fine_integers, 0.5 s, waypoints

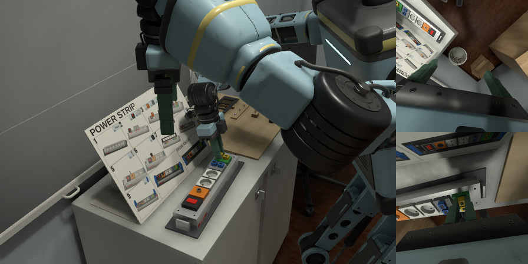R 397 -176 71, -24 12 -96, -43 -90 0, 13. L 509 263 459, 0 0 -100, 0 100 0, 110. Base. Camera 457 838 753, 1 -86 -51, -100 1 -2
39716,-17602,7104,-29778,6797,4120,1347,50855,26322,45913,-2,31388,-61,11000,0,0,0

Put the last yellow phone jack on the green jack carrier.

39712,-17586,5986,-29780,6795,4110,0,50864,26315,45902,-1,31390,-59,11000,-10,-4,0
